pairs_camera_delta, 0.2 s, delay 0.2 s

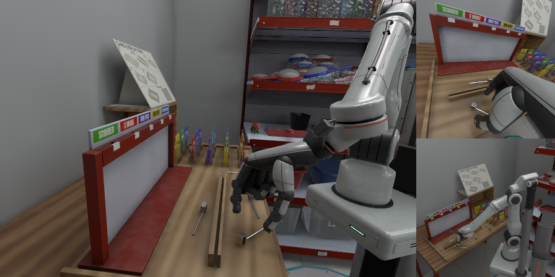R 100 169 511, -31 95 1, -68 -23 69, 40, tips 21 24 177, 21 109 178, 9 62 106, -14 57 94, -30 55 85. Base. Camera 356, 4 -97 -24

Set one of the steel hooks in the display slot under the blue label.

position x=-1 y=+4 z=+0 rotation rx=-0.4 ry=+0.8 rz=+0.6 grip=-1 thumb thumb_x=+0 thumb_y=+2 thumb_z=+0 index index_x=+0 index_y=-2 index_z=+0 middle middle_x=+0 middle_y=+0 middle_z=+0 ring ring_x=+1 ring_y=+0 ring_z=+0 little little_x=+0 little_y=+0 little_z=+0
